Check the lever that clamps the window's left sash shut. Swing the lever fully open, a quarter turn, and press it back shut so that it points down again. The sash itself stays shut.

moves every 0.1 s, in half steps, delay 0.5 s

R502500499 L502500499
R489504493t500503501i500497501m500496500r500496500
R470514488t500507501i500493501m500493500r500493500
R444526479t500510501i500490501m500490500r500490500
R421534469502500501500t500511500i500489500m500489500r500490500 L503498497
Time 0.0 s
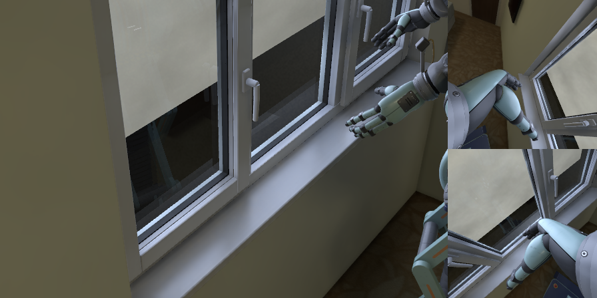C535 R614706672429561466487537592096t515488623i521606624m504606625r487607622e699703722 L580695562454555570562464570096t515512623i521394624m504394625r487393622e640691472

R410540464t500511500i500490500m500489500r500489500
R409542461504502501500t500511500i500490500m500489500r500489500e405476477
R409542461504502501500t500511500i500490500m500489500r500489500e403478470
R411540462506502502500t500511500i500489500m500489500r500489500
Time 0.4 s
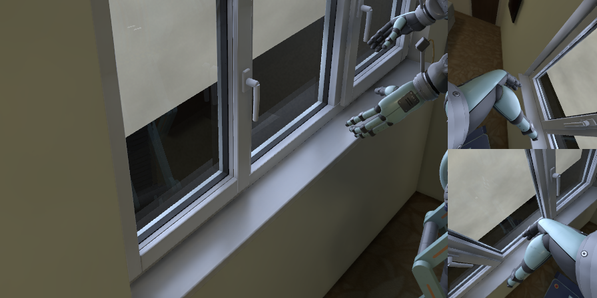C535 R610708671429561466487537592093t515493624i521600626m504601625r488601622e697702722 L580695562454555570562464570096t515512623i521394624m504394625r487393622e640691472

R411540462506502502500t500511500i500489500m500489500r500489500
R409540461508502502500t499500500i500499500m500499500r500494500
R407542461508502500500t500508499i500496499m500498499r500495500
R407542461510502501500t500499500i500498500m500498500r500499500
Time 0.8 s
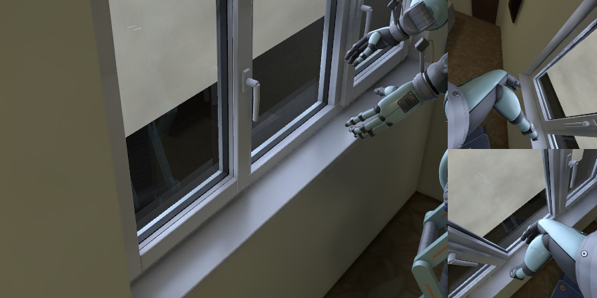C535 R591717663429562467488535593066t515506624i521587626m504588625r488588622e682697718 L580695562454555570562464570096t515512623i521394624m504394625r487393622e640691472

R411540462512502501500t500504500i500495500m500495500r500497500
R410540464512504501500t500503500i500496500m500496500e406514433
R408540465514506502500t501507500m500499500e408518426
R407540467518506503500t502519496i500490498m500496499e409524422
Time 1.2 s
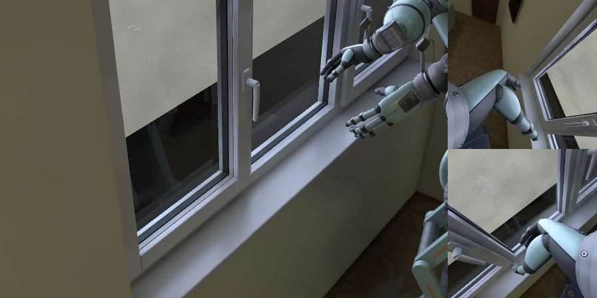C535 R571726656428563471489531595048t515515624i521578626m504578625r488577622e663693710 L580695562454555570562464570096t515512623i521394624m504394625r487393622e640691472

R412538472522506502500t500501500i500500501m500498500
R420534481524506502500t499496501i500502501
R439526490522506502500i500505501
R459516499518506503500
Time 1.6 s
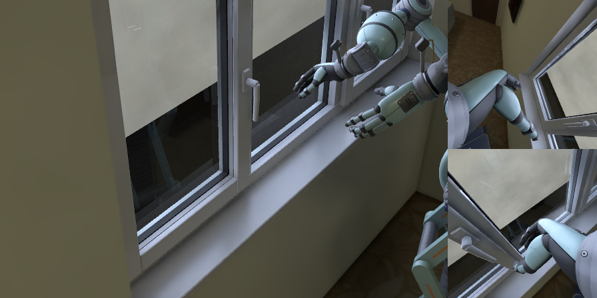C535 R551736648428565478491523597039t515519624i521573625m504574625r488574622e644693698 L580695562454555570562464570096t515512623i521394624m504394625r487393622e640691472

R479506503512504501500
hold
hold
hold
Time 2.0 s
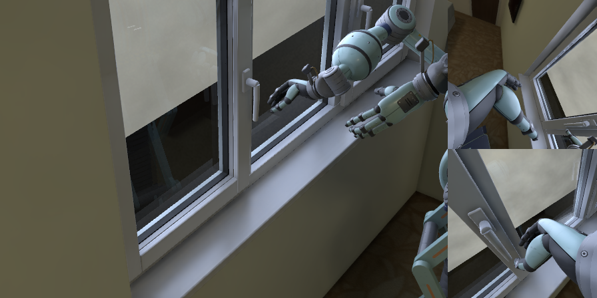C535 R533744643427567491495507600033t515524624i521572626m504572625r488573622e629696682 L580695562454555570562464570096t515512623i521394624m504394625r487393622e640691472

hold
hold
hold
R507496498
